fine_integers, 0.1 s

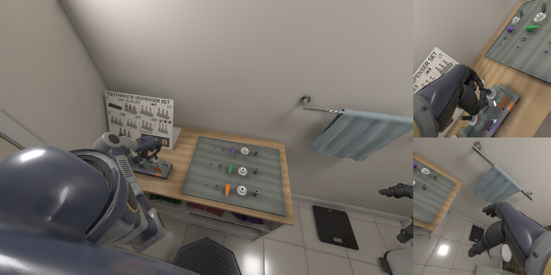R 411 -360 335, 0 0 -100, 100 9 0, 96, tips 15 -12 123, 21 106 124, 4 106 125, -13 107 122, -28 104 102. L 356 431 159, 6 -1 -100, -98 19 -6, 0, tips 18 -34 107, 19 -55 108, 7 -43 69, -10 -41 61, -22 -40 55. Base. Head 26 50. Camera 101 34 771, 58 28 -77, 44 -90 0
41082,-36037,33508,21215,23168,1,9600,1497,-1198,12308,2110,10566,12423,396,10619,12530,-1253,10669,12162,-2814,10436,10222,35581,43127,15909,-19682,23976,-718,7,1757,-3395,10657,1880,-5471,10827,660,-4332,6865,-998,-4129,6074,-2175,-3965,5519,0,0,0,4553,8741

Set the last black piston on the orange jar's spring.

41140,-36020,33490,21211,23165,-14,9600,1493,-1193,12310,2113,10562,12425,394,10616,12531,-1256,10666,12164,-2816,10434,10224,35689,43101,15384,-19690,23982,-695,0,1760,-3526,10537,1953,-5104,10590,653,-4331,6914,-1008,-4101,6135,-2137,-3960,5559,-1,6,2,4555,8741
